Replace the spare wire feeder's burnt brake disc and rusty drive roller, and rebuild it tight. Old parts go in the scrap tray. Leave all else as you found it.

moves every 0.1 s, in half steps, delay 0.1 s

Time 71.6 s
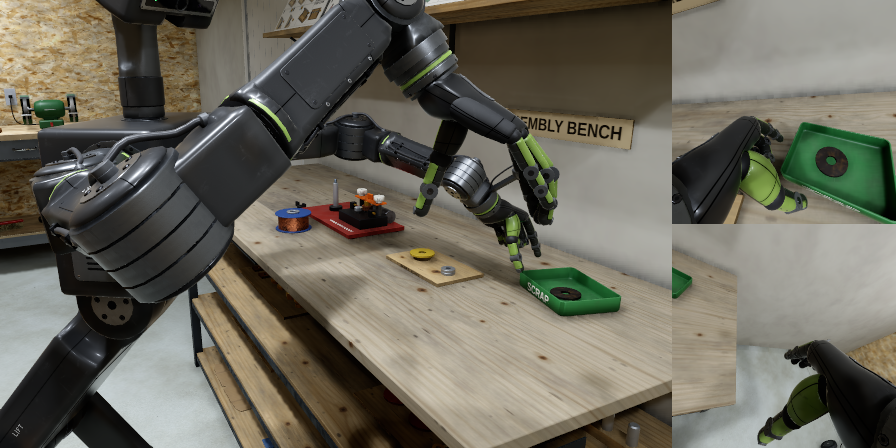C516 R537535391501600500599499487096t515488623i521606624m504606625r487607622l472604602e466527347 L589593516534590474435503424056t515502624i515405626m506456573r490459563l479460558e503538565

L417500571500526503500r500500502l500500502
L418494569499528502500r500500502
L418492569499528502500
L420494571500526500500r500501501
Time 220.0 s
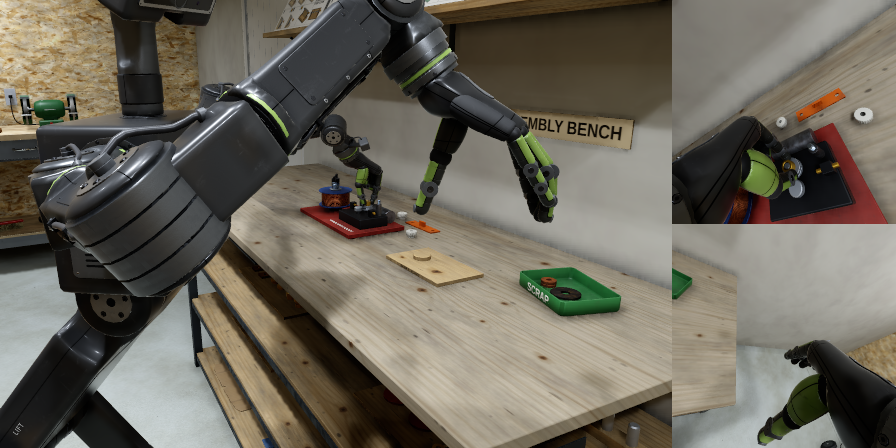C516 R537536392501600500599499487096t515488623i521606624m504606625r487607622l472604602e466527347 L520590623500600499419500441006t515470624i516443626m507455563r489457556l478459551e426524599

hold
L498496499t501491498i502509497
Lt500497499i500503499
L498496499t500501500i500499500
L500492497t500503500i499497500
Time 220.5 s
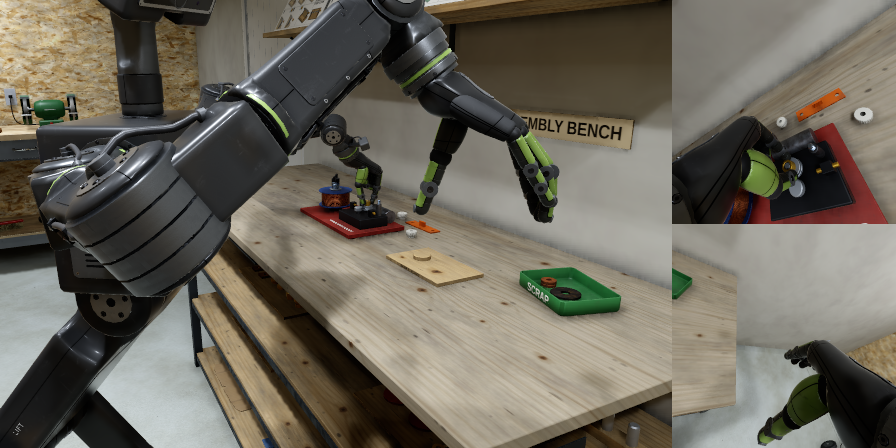C516 R537536392501600500599499487096t515488623i521606624m504606625r487607622l472604602e466527347 L520590623500600499419500441008t515472624i516442626m507455563r489457556l478459551e426524599

L503470497t500505500i499495500
L513450498t500510500i499486499m500501505r500502503l501501504
L541452496500506500500t500505500i499489499m500501504r500501503l501501503
L573466492500510500500t501500500m499501508r500502507l501502506
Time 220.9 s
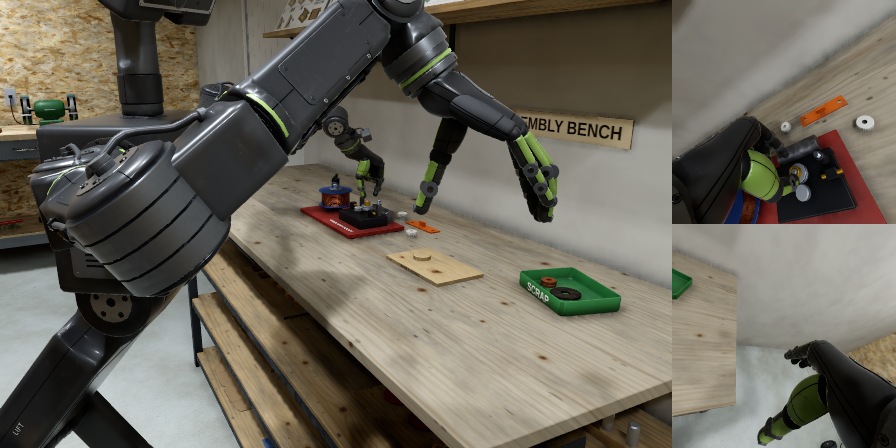C516 R536535392501600500599499487096t515488623i521606624m504606625r487607622l472604602e466527347 L524582622500600499418500442021t515480624i515431625m507456566r490458559l478460553e428525599

L589486492502510501500t500497500i500499500m499500506r500500504l500501503
L594502492503512500500m500500503r500500504l500500503
L594514492501512498500m500500502r500500502l500500502
L589520492501510498500m500500502r500500502
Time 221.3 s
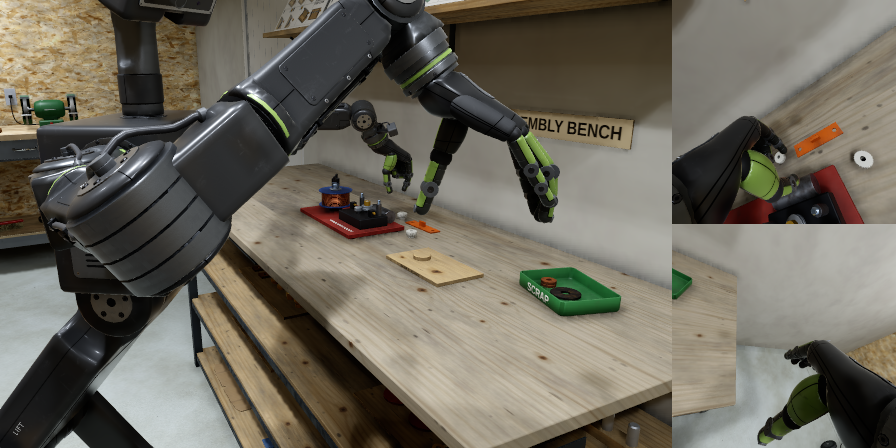C516 R537536392501600500599499487096t515488623i521606624m504606625r487607622l472604602e466527347 L544583621499600499414499449019t515477624i515429625m506457572r490459564l478461558e447535600

L572538494501508498500l501500501
L552552495501508498500m500499502r500501501l501500501
L527552497
L508542499m500500501r500501501
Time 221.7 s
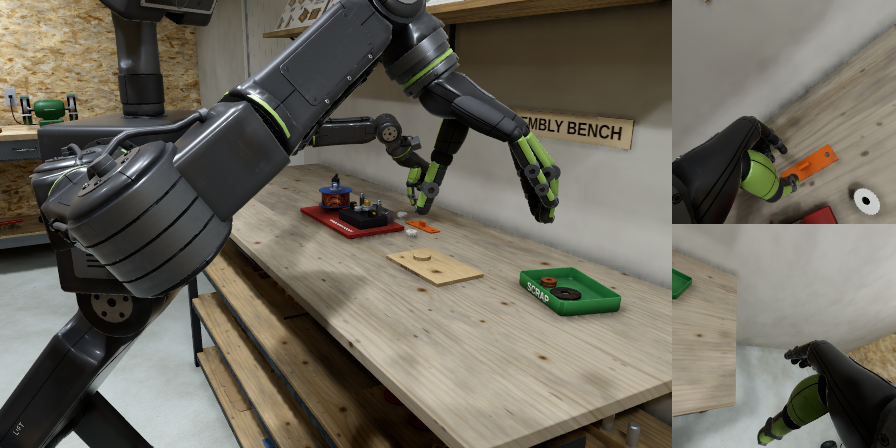C516 R537536392501600500599499487096t515488623i521606624m504606625r487607622l472604602e466527347 L557593620499600499411499454019t515477624i515429625m506456574r490460565l479461559e459543598

L499522502
hold
L497496497
hold
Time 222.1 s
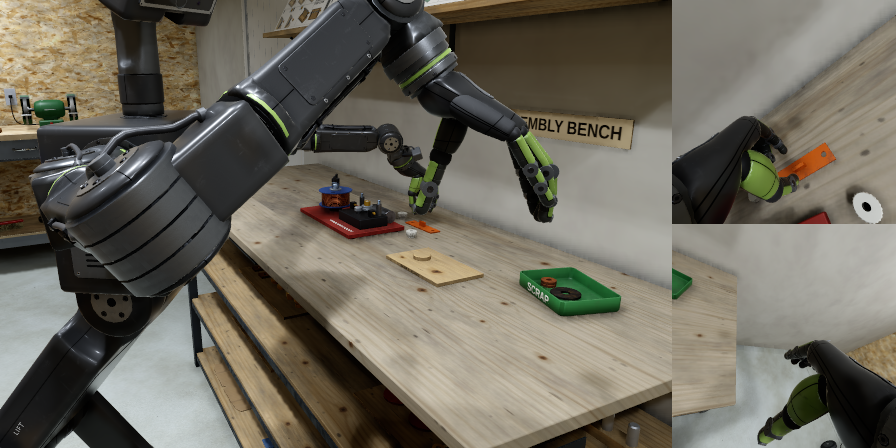C516 R537536392501600500599499487096t515488623i521606624m504606625r487607622l472604602e466527347 L557596621500600500411500454019t515477624i515429625m506457574r490460566l479461559e459544598

L498498499t500495500i500505500
L498512499
L498526496t500495500i500505500
L498530496t500496500i500505500
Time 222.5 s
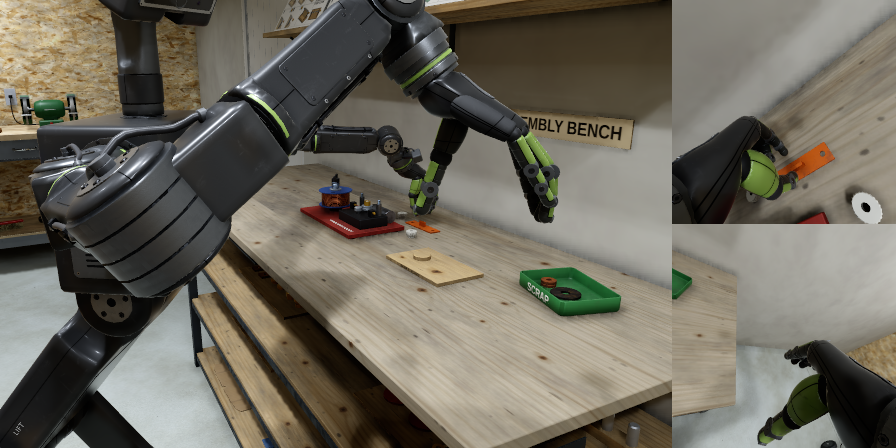C516 R537536392501600500599499487096t515488623i521606624m504606625r487607622l472604602e466527347 L557599620500600500411500454013t515472624i515433625m506457574r490460566l479461559e459544598

L498528499t500496500i501505500
L498520499501500498500t500496500i501505500
L496512499t500496500i501505500
L497502500t500496500i500505500
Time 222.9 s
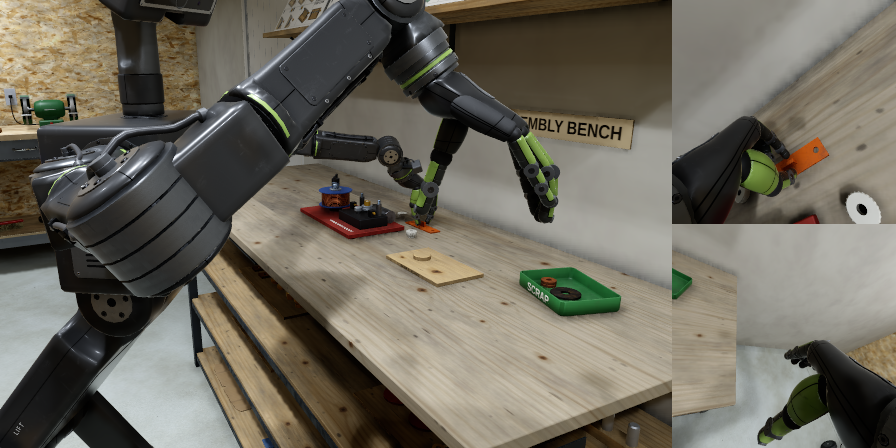C516 R537536392501600500599499487096t515488623i521606624m504606625r487607622l472604602e466527347 L557605620500600500411500454004t515467624i516440626m506457574r490460566l479461559e460545597

L498498499t500496500i500505500
Lt499496500i500505500
Lt500495500i501505500
Lt500495500i500500499
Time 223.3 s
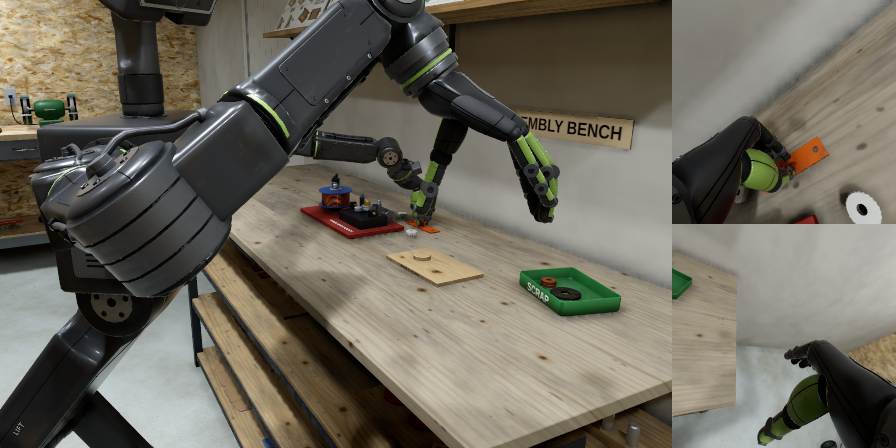C516 R537536392501600500599499487096t515488623i521606624m504606625r487607622l472604602e466527347 L557605620500600500411500454000t515463625i516444626m506457574r490460566l479461559e460546597

Lt500496499i501506498
Lt501489496i502513495m500500498r500500498l500500498
Lt502483493i504521492m500500497r500500497
Lt502481492i504521491m500500497l501500497
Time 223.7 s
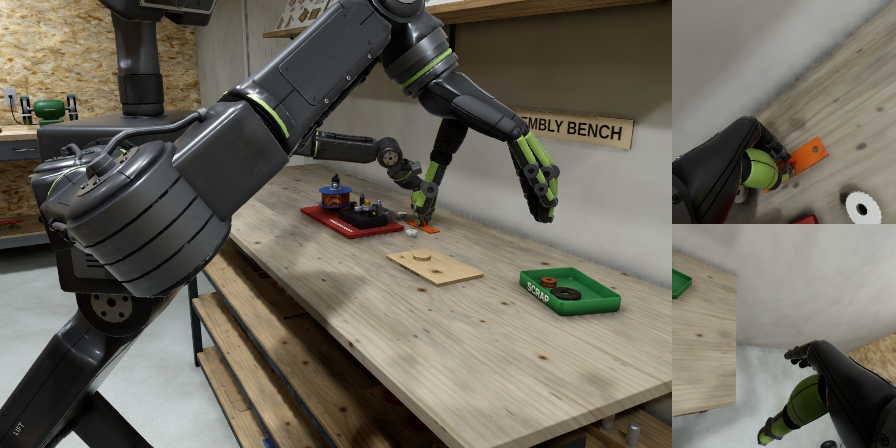C516 R537536392501600500599499487096t515488623i521606624m504606625r487607622l472604602e466527347 L557605620500600500411500454000t515461624i516446625m506457572r490460563l479461557e460546597

Lt502480492i504521491m500500497r500500497
Lm500500497r500500497l501499498
Lm500500497l500499498
L496492499m500500497r500499497l500500498
L496470499m500500497l500500498
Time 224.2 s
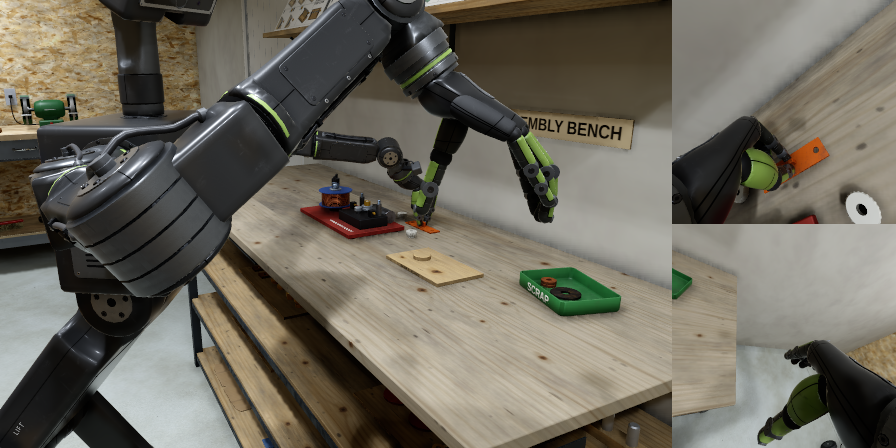C516 R537536392501600500599499487096t515488623i521606624m504606625r487607622l472604602e466527347 L557605620500600500411500454000t515462624i516446626m506457568r490460560l479460555e460546597

L490444499
L474424499m500500497r500499498l500499498
L455420500
L435426504500502500500
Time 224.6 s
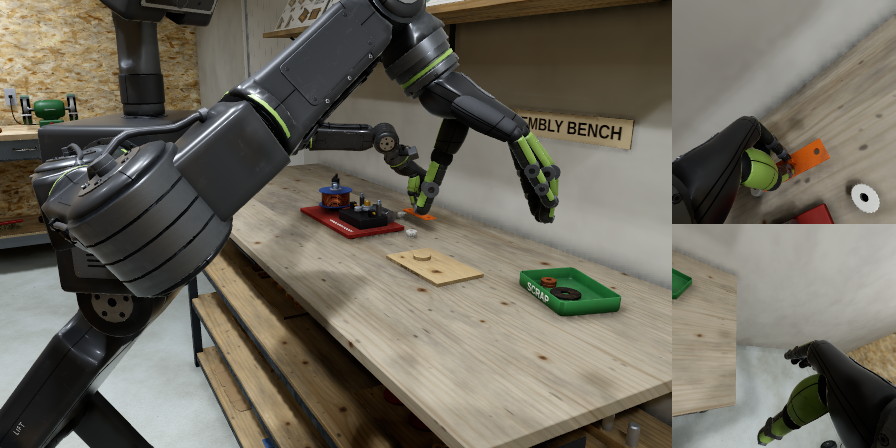C516 R537536392501600500599499487096t515488623i521606624m504606625r487607622l472604602e466527347 L552591621500600501411501454000t515462624i516446626m507456564r490459557l478459552e453540599

L421440505m500499498r500499498l500499499
L413450506e420454507
L411458505
L414464504499502502500
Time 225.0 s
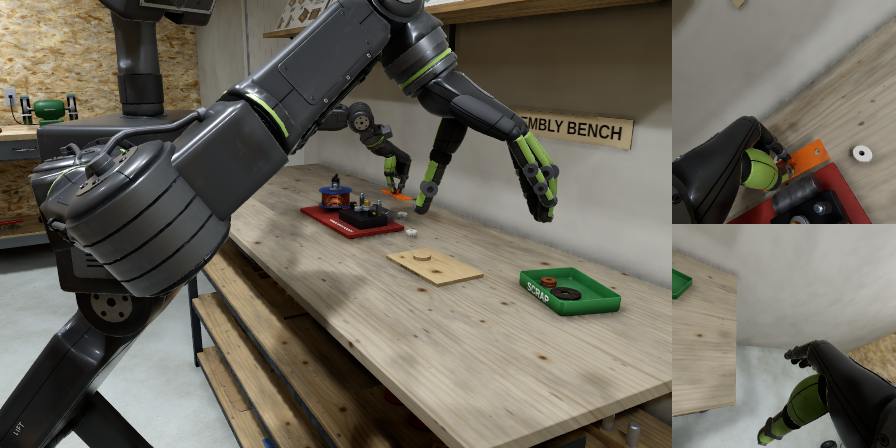C516 R537535392501600500599499487096t515488623i521606624m504606625r487607622l472604602e466527347 L534580622501600501411501455000t515462624i516447626m507455563r490458556l478458551e436529601

L419472504499502502500
L442494503
L469516502
L489516501
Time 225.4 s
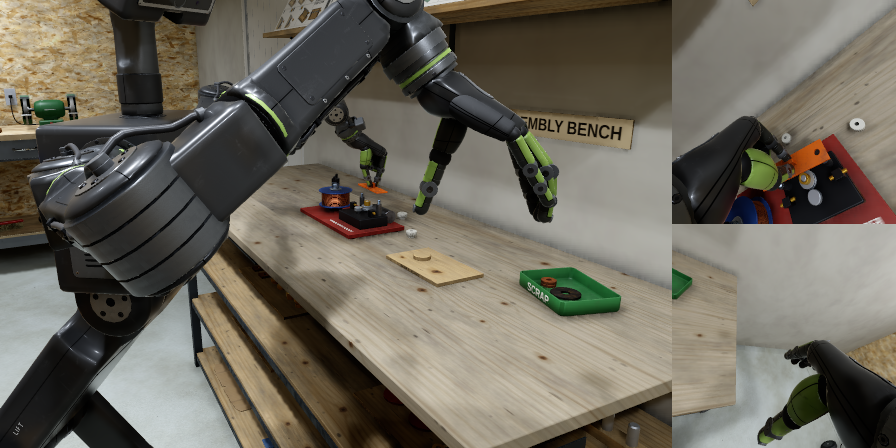C516 R536536391501600500599499487096t515488623i521606624m504606625r487607622l472604602e466527347 L522579623500600500410501456000t515461624i516447626m507455563r490458556l478458551e425524599

hold
hold
hold
L497502500498494496500
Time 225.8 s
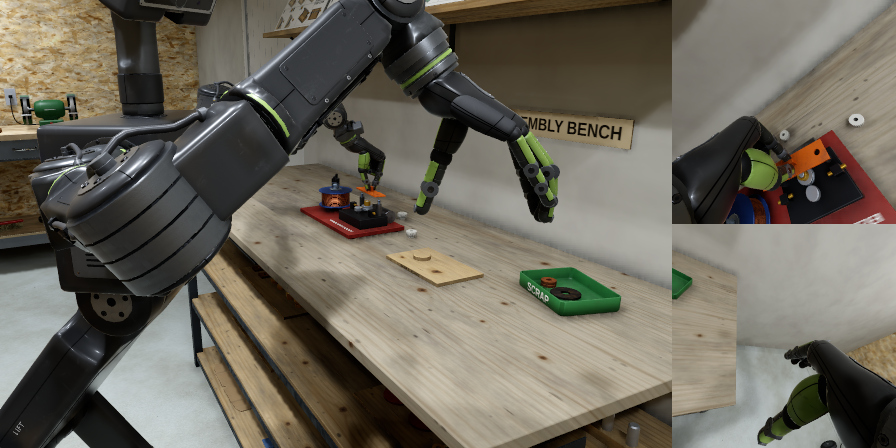C516 R537536392501600500599499487096t515488623i521606624m504606625r487607622l472604602e466527347 L522580623500600500410500456000t515462624i516447626m507455563r490458556l478458551e425524599

L496510502495488493500
L496508502t504480492i504519492r500499500
L498504499
L498506499
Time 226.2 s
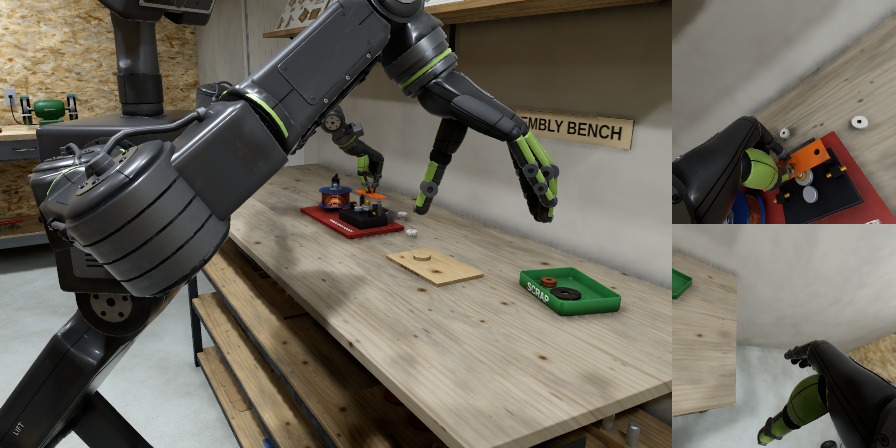C516 R537536392501600500599499487096t515488623i521606624m504606625r487607622l472604602e466527347 L521582624503600498413502451000t515461624i516446626m507455563r490457556l478458551e424523599

L500510497
L498514499
L497516497
L497510497
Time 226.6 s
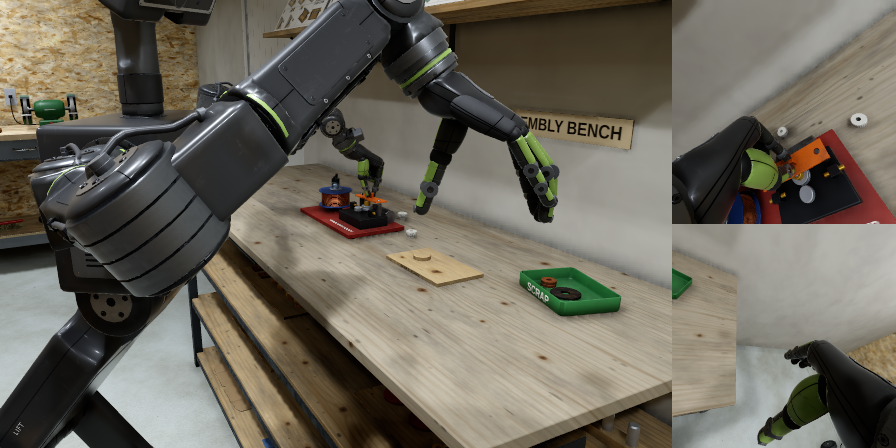C516 R537536392501600500599499487096t515488623i521606624m504606625r487607622l472604602e466527347 L521586624503600498413502451000t515461624i516446626m507455563r490457556l478458551e425524599

hold
L498502499
hold
Lt502485494i503515494
L498500499t501495498i501505498
Lt500501500i500499500
L498498499t500503500i499497500
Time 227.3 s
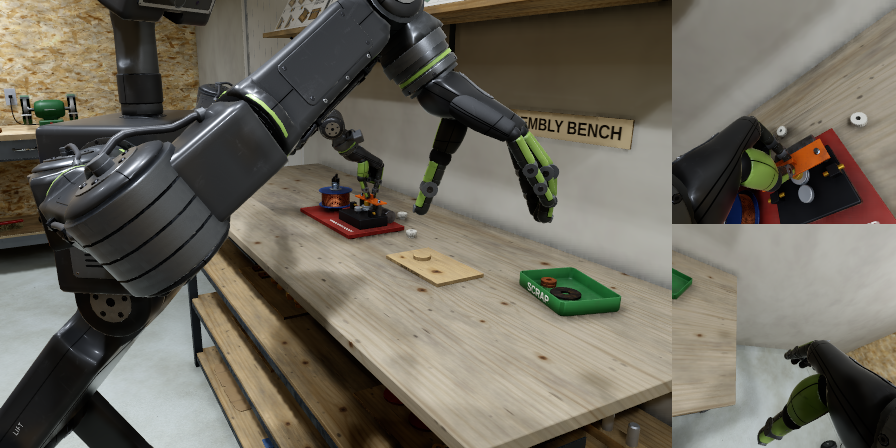C516 R537536392501600500599499487096t515488623i521606624m504606625r487607622l472604602e466527347 L521586624503600498413502451000t515462624i517446626m507455563r490457556l478458551e425524599

L500494497500498500500t500505500i499495500
L506476490500494500500t500517500i498482499m500501505r500502504l501502502
L516458479500490500500t500524500i499474499r500501503l501503503
L533466462502480501500t500518500i500480500m500501508r500502506l500501504
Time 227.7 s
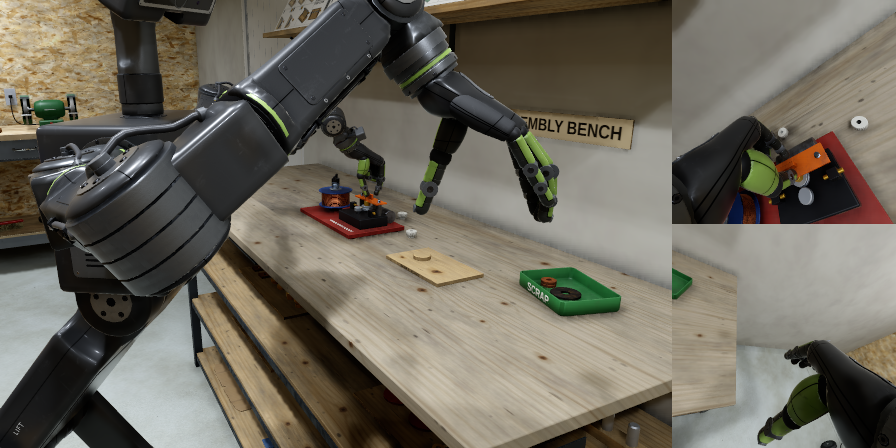C516 R537535392501600500599499487096t515488623i521606624m504606625r487607622l472604602e466527347 L523582622503600498415502447021t515478625i515428625m507456566r490458559l479460553e425523599

L549488447502470501500i500491500m500500506r500501505l500501503
L557504438500464503500m500500505r500500504
L558506439500464503500m500500503r500500502l500500502
L557510441502464501500r500500502l501500502
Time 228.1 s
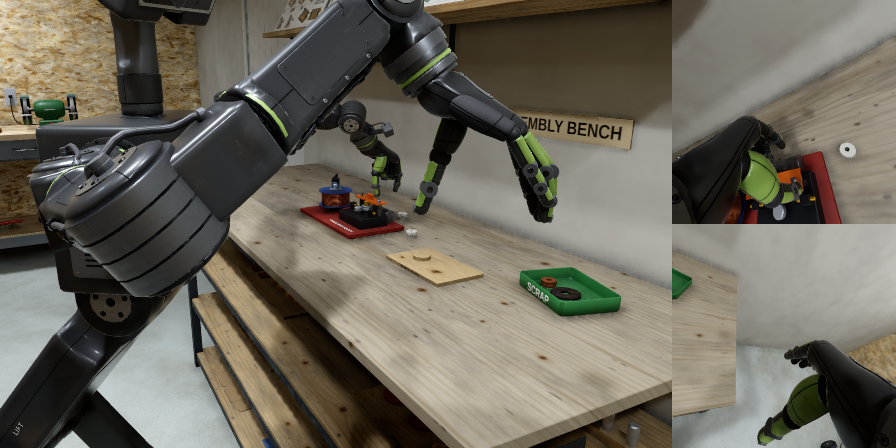C516 R537536392501600500599499487096t515488623i521606624m504606625r487607622l472604602e466527347 L535581610501600499430500428035t515487624i515419625m507457573r490459564l478461556e439530601

L554518441502464501500
L547538446502468501500r500500502l500500502
L539556455502474501500l500500502
L524558473502484501500
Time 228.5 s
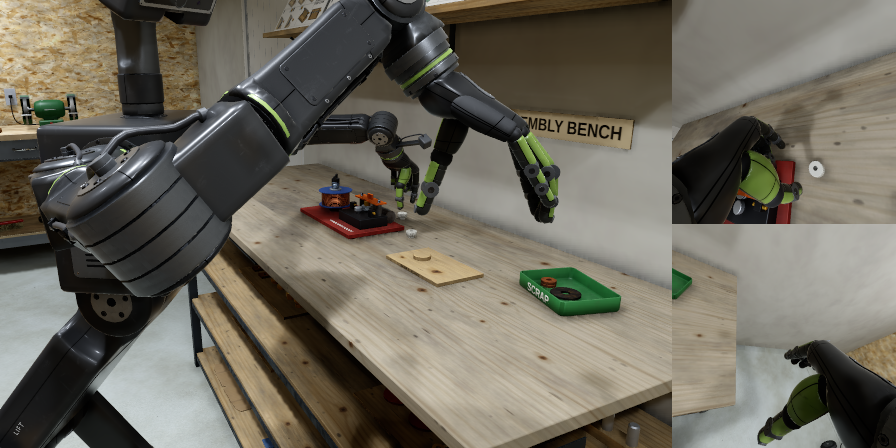C516 R537536392501600500599499487096t515488623i521606624m504606625r487607622l472604602e466527347 L545590599501600500449500414035t515488624i515419625m507457574r490459566l479461559e457542598

L506548490
L497526497
hold
hold
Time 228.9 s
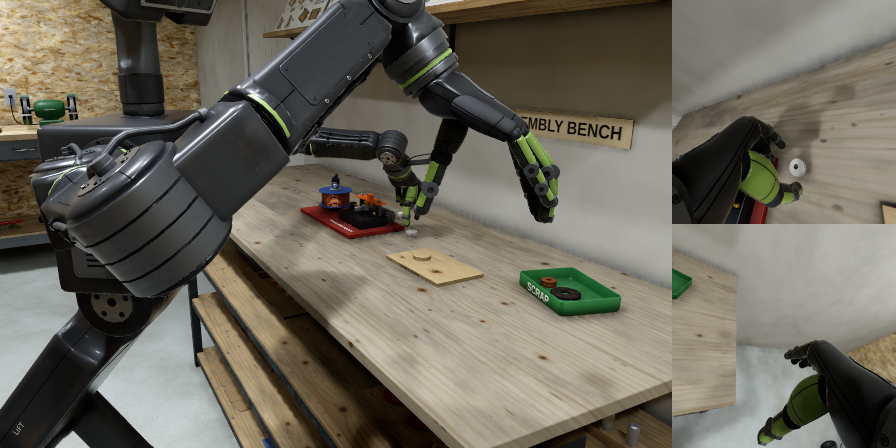C516 R537536392501600500599499487096t515488623i521606624m504606625r487607622l472604602e466527347 L546597598500600500452500413035t515488624i515419625m507457574r490459566l479461559e459545597

hold
L498512499t500495500i500505500
L498528499
L498532499t500495500i500505500
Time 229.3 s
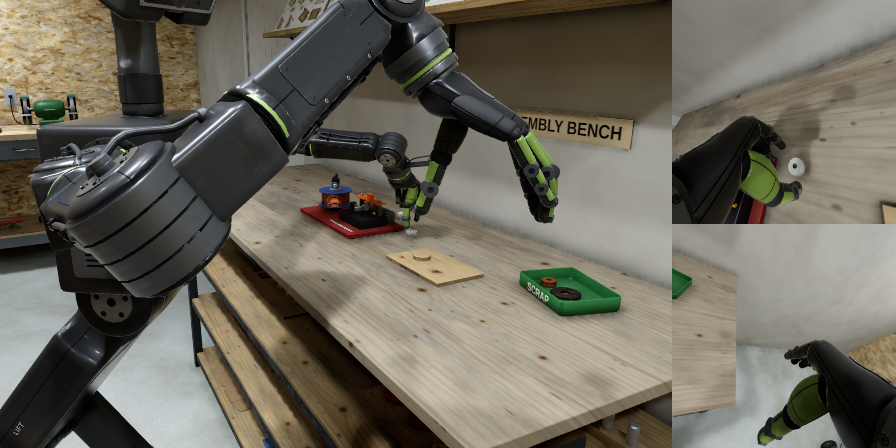C516 R537536391501600500599499487096t515488623i521606624m504606625r487607622l472604602e466527347 L547600598500600500451500413029t515484625i515423625m507457574r490459566l479461559e460545597

L498528499t500496500i500505500
L498520499t500496500i500505500
L497512497t500496500i500505500
L497504497t500496500i500505500
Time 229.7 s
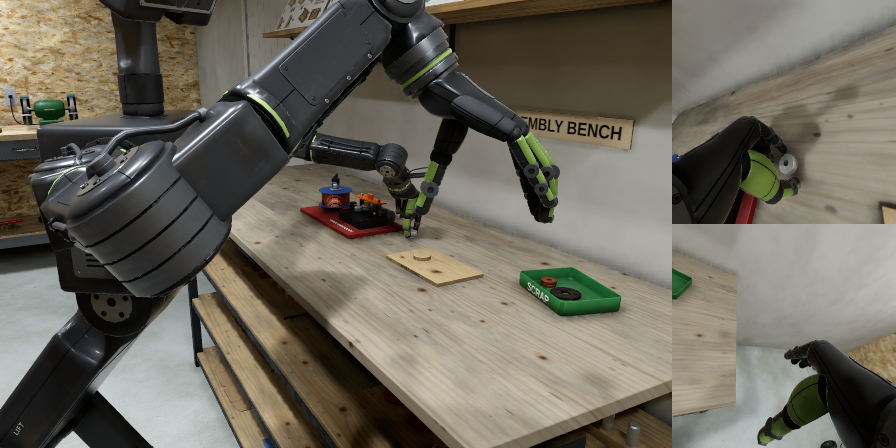C516 R537536392501600500599499487096t515488623i521606624m504606625r487607622l472604602e466527347 L546605598500600500452500413022t515479625i515429625m507457574r490459566l479461559e460546597

Lt500495500i500505500
Lt500495500i500505500
Lt500495500i500505500
Lt500495500i501505500
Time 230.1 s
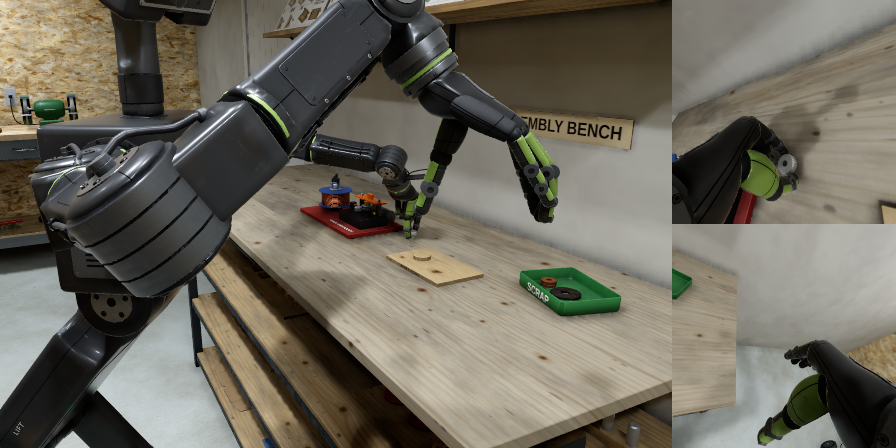C516 R537536392501600500599499487096t515488623i521606624m504606625r487607622l472604602e466527347 L546605598500600500451500413014t515474625i515434626m507457574r490459566l479461559e460546597

Lt500498499i501502499
Lt500494498i501506498m500500499r500500499l500500499
Lt501490497i501510497m500500497r500500497l501500497
Lt501488497i501511497
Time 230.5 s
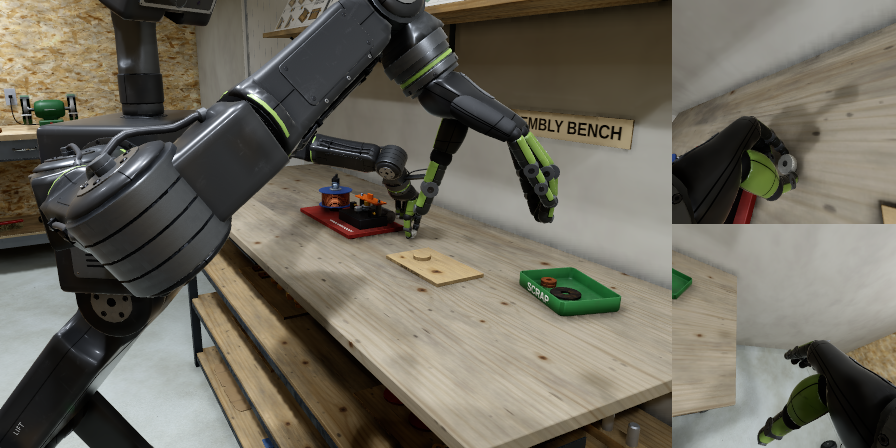C516 R537536392501600500599499487096t515488623i521606624m504606625r487607622l472604602e466527347 L546605598500600500451500413012t515473624i515435625m507457573r490459565l479461558e460546597

Lm500500497r500500497l501499497
Lm500500497r500500497l500500497
Lm500500497l500500498
L498492499m500500497r499500497l500500498
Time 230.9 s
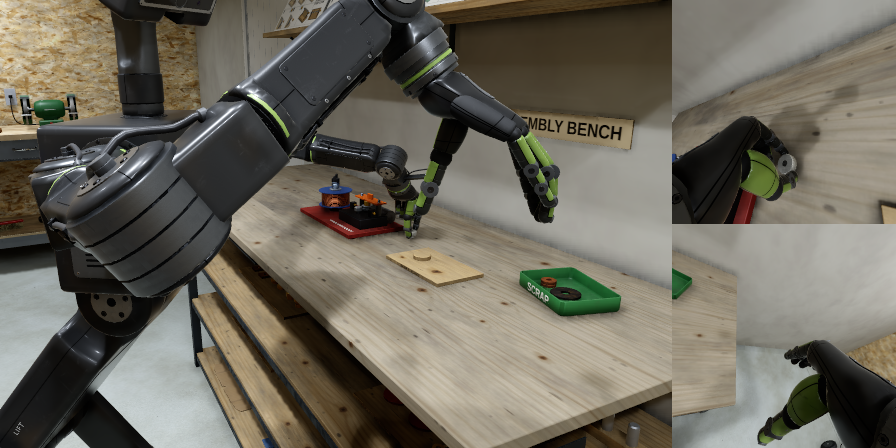C516 R537536392501600500599499487096t515488623i521606624m504606625r487607622l472604602e466527347 L546605598500600500451500413012t515473624i515435625m507457569r491460561l479461555e460546597

L497464500500498500500
L494432500m500500497r500499497l500499498
L486408507500494500500
L476398516500488500500m500500497r500499498
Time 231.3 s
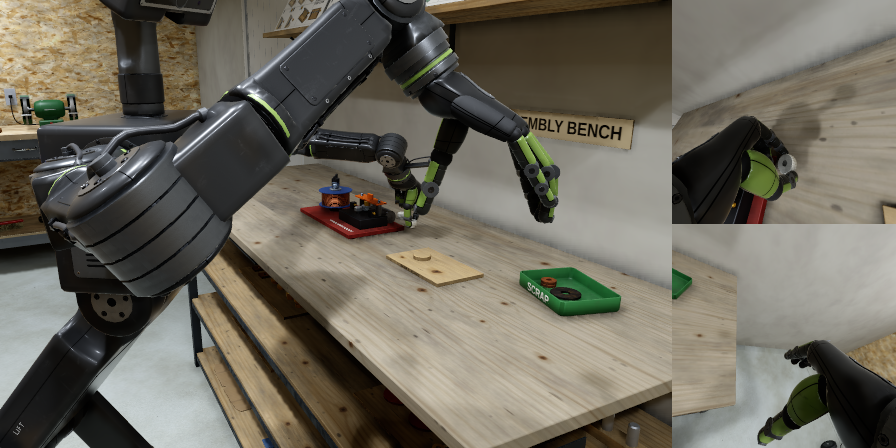C516 R537536392501600500599499487096t515488623i521606624m504606625r487607622l472604602e466527347 L545593599500600500454500411012t515473624i515435625m507457565r490459558l479460552e459544598

L457410528500480500500m500499498r500499498l500499499
L439430542500472500500
L430456550499466502500
L431480551500466500500t501490498m500499499r499499499l500499499
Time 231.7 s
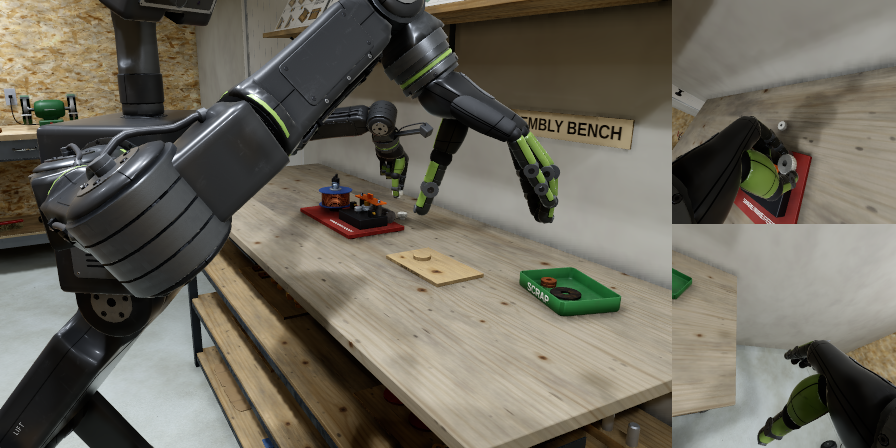C516 R537536392501600500599499487096t515488623i521606624m504606625r487607622l472604602e466527347 L534578607500600500472500404012t515473624i515435625m507456563r490458556l478459551e451537600

L449508538500474500500
L469526521500484500500
L486520507
L494506500
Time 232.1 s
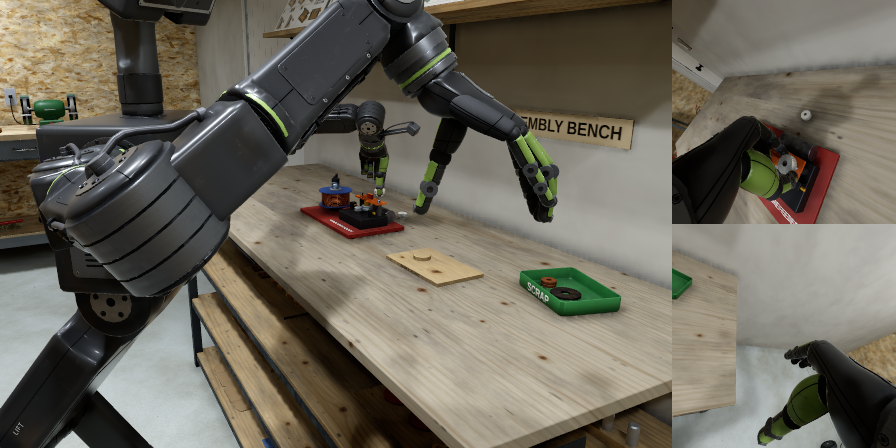C516 R537536392501600500599499487096t515488623i521606624m504606625r487607622l472604602e466527347 L527582613500600500485500401013t515473624i515435625m507455562r490457556l478458551e446534600

L498498499
hold
L498496499502500501500
L497498497503500503500
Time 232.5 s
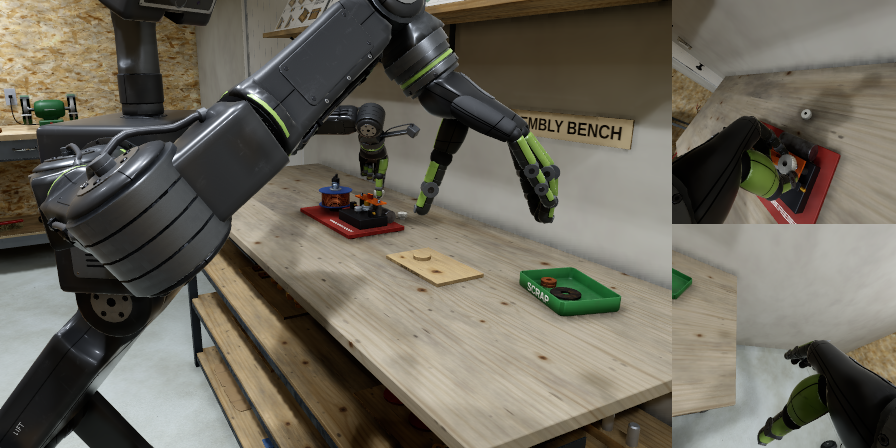C516 R537536392501600500599499487096t515488623i521606624m504606625r487607622l472604602e466527347 L527582613500600500485500401013t515473624i515435625m507455562r490457556l478458551e446534600

L498500496505500504500
L500504497
L498508499502500501500
L498510499
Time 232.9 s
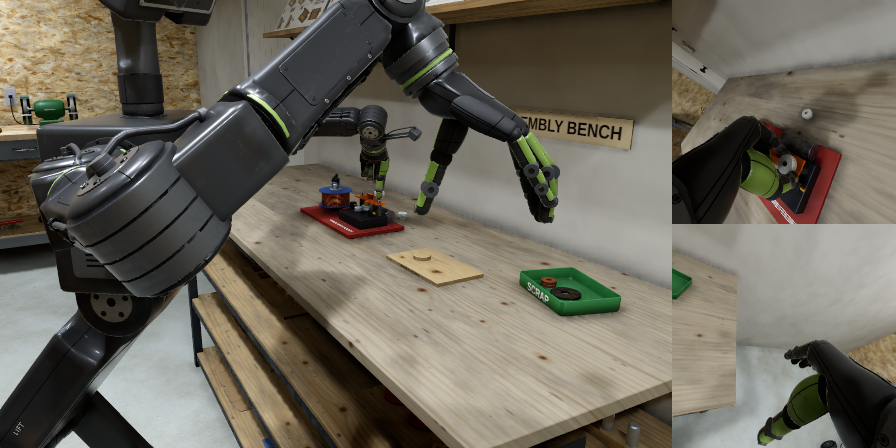C516 R537536392501600500599499487096t515488623i521606624m504606625r487607622l472604602e466527347 L527583613498600502485502401013t515473624i515435625m507455562r490457556l478458551e447535600

L497508497
L497504497
hold
hold
L497500497500536500500e468484504
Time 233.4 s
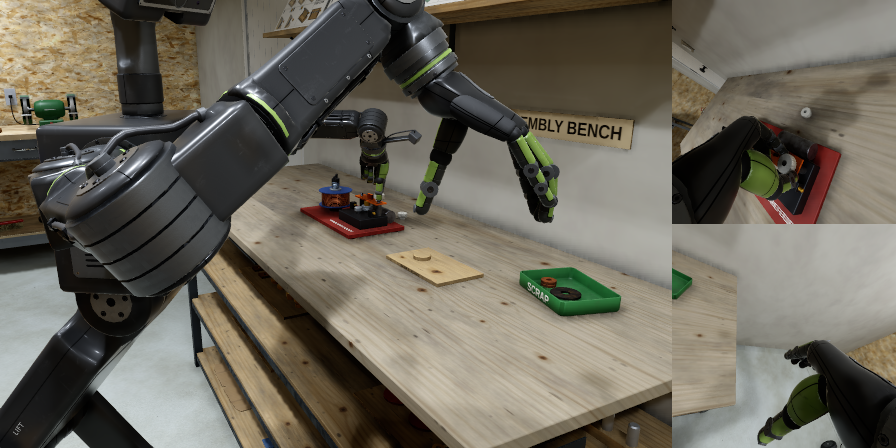C516 R537536392501600500599499487096t515488623i521606624m504606625r487607622l472604602e466527347 L527585613498600503485502401012t515472624i515435625m507455562r490457556l478458551e447535600

L498500499500574500500
L497500497500588500500
L497500497499590502500
L498502499499588502500
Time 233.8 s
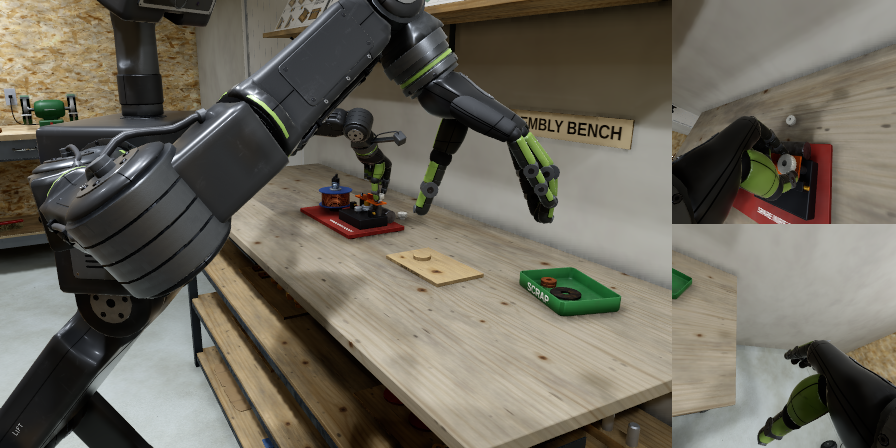C516 R536535391501600500599499487096t515488623i521606624m504606625r487607622l472604602e466527347 L527585613499600503439502421012t516472624i515435625m507455562r490457556l478458551e434527600

L498502499498586499500
L497500497498582499500
L498500499498576499500
L500502500500572500500
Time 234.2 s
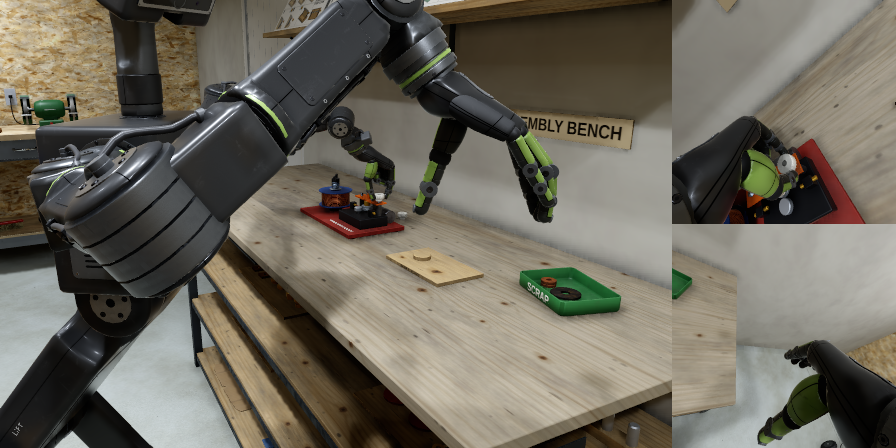C516 R537536391501600500599499487096t515488623i521606624m504606625r487607622l472604602e466527347 L527585613500600503404501471012t516472624i515435625m507455562r490457556l478458551e428524599

L498502499500572500500e508536507
L500500497498570499500
L501500498498546499500
Lt499489497
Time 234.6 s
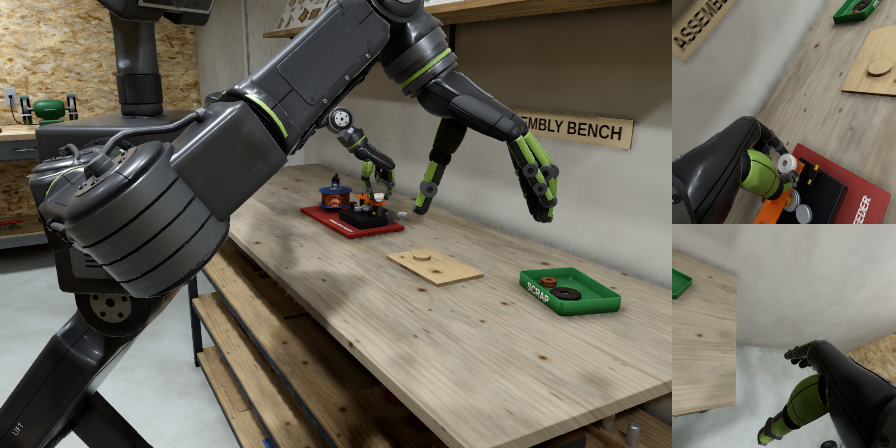C516 R537535392501600500599499487096t515488623i521606624m504606625r487607622l472604602e466527347 L527585613502600502402501520013t517473624i515436625m507455562r490457556l478458551e431530600

L500500497500504500500
hold
hold
L498498499t498491498i501508498
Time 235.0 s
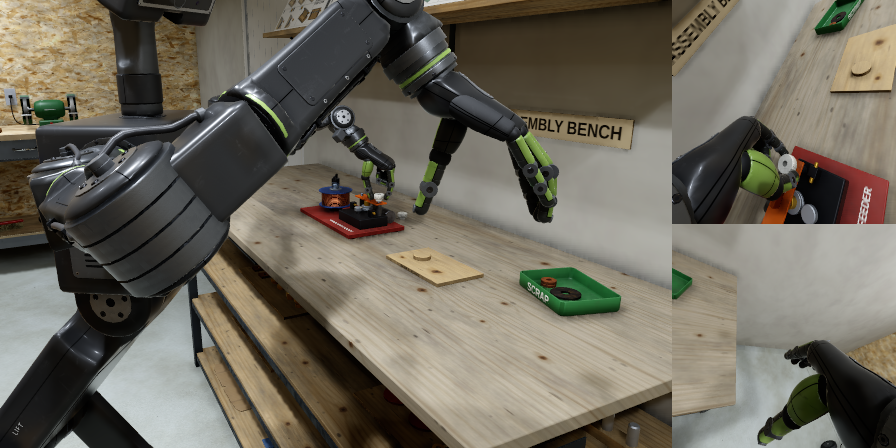C516 R537536391501600500599499487096t515488623i521606624m504606625r487607622l472604602e466527347 L527584613502600502403501523013t517473624i515436625m507455562r490457556l478458551e431530600

L497496500t499497499i500503499
L497496500t500501500i500499500
L496496502t500503500i500497500
L485496502t500503500
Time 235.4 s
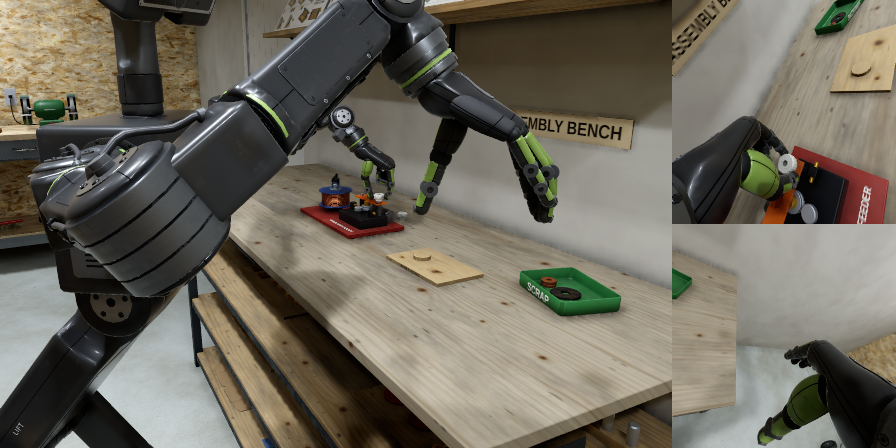C516 R537536392501600500599499487096t515488623i521606624m504606625r487607622l472604602e466527347 L526584613502600502403501524014t517474624i515435625m507455562r490457556l478458551e431530600

L473496500
L469498484
L476500466
L516498466i501510499
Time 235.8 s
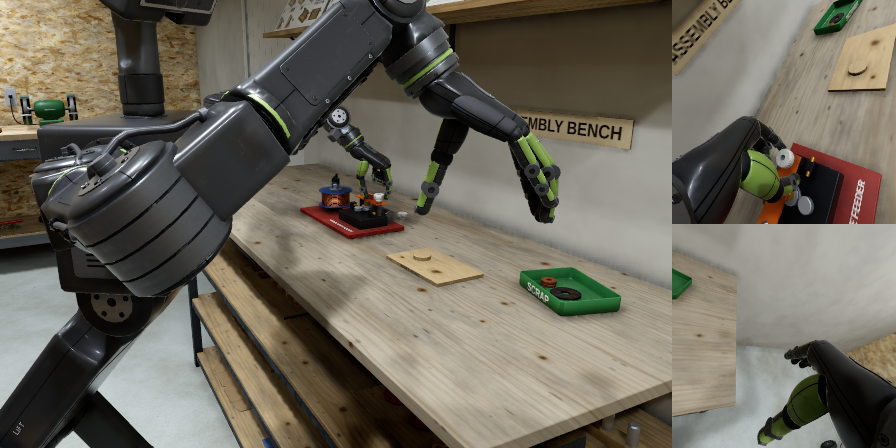C516 R537536392500600500599500487096t515488623i521606624m504606625r487607622l472604602e466527347 L523584611502600502403502524022t517477624i514425626m507455562r490457556l478458551e426528600

L555496479i501508498
L547498507t499500500i501500500m500501505r500501502l500501501
L516498533i500497500m500501506r500502506l501502505
L507496546t497499500i500496501m499500506l500502504
